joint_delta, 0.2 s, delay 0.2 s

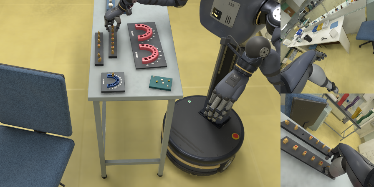R joints -29 27 41 127 25 -79 27, 315 -518 55, 0 0 -100, 76 -65 -1, 12, tips 15 28 124, 15 65 126, 6 43 74, -10 40 66, -21 39 60. L joints 60 48 -24 112 56 -108 34, 534 298 334, 0 0 -100, -100 0 0, 96, tips 15 12 123, 21 -106 124, 4 -106 125, -13 -107 122, -28 -104 102. Torso joints 746. Base. Camera 1223 611 1178, -47 -46 -75, -73 69 3

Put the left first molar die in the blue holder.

R502496489494492510500499t500500500i499500500m500500500r500500499l500500500 B500500500
